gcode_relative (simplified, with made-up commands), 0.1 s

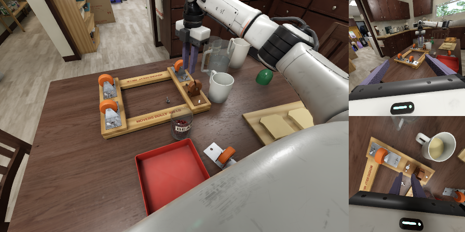R 592 -354 153, 0 0 -100, -98 -17 0, 30. L 434 345 308, 48 -86 -17, -87 -48 -1, 128. Base. Head -29 50. Camera 137 -37 500, 56 -30 -77, -48 -88 0

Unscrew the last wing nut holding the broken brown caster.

T1 G91 G1 X0.3 Y-1.8 Z-4.7
